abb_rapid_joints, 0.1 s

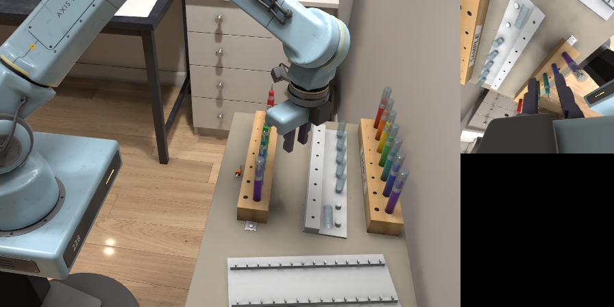R joints -49 47 -59 93 21 77 -1, 583 124 174, -1 -1 -100, -67 -74 1, 26. Torso joints 505. Camera 546 -500 684, -11 74 -67, 99 15 1
MoveAbsJ [-48.7,47.4,-58.8,93.3,21.5,77.2,-0.7], vmax, fine, tool0;
g_MoveTo 25.8;
Set_torso [505.3];

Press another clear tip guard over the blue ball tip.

MoveAbsJ [-45.1,53.2,-55.6,86.2,24.1,77.7,1.1], vmax, fine, tool0;
